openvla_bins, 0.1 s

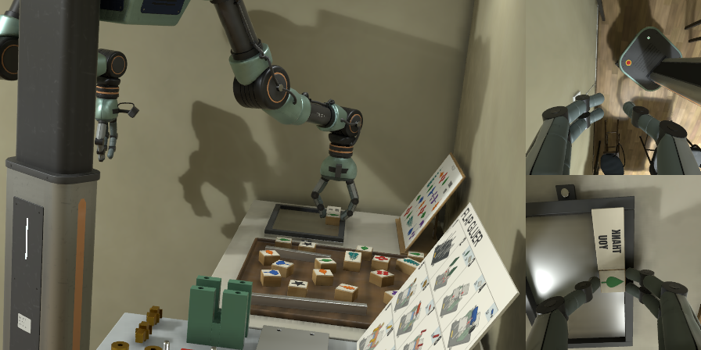R 178 96 2084, -9 97 21, 99 11 -10, 34, tips 0 -27 146, 12 24 146, -12 24 146. L -411 -55 2151, -9 97 21, -8 21 -98, 25, tips 0 22 145, 12 -21 146, -12 -21 146. Base. Camera 560, 9 -97 -21

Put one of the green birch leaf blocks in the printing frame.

128 126 127 128 128 128 81 128 127 128 128 129 128 128 129 128 128 128 128 128 128 128 52 128 128 128 128 128 128 128 128 128 128 128 128
